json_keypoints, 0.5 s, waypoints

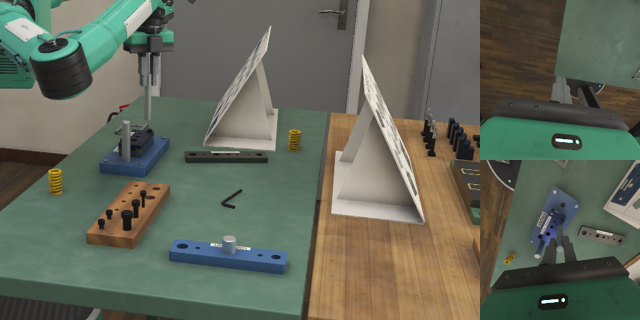R 418 -307 192, 0 0 -100, 92 38 0, 15. L 481 262 182, 0 0 -100, -29 -96 0, 0. Base. Camera 363 -1947 582, 16 93 -34, 99 -16 5
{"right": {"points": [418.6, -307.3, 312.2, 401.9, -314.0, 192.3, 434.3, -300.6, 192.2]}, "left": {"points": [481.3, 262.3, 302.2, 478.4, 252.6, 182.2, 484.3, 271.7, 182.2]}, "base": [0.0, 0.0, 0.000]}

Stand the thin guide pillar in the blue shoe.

{"right": {"points": [416.6, -253.0, 258.7, 407.4, -257.4, 138.7, 425.3, -248.1, 138.7]}, "left": {"points": [480.8, 263.2, 301.8, 478.0, 253.3, 181.8, 483.9, 272.4, 181.8]}}
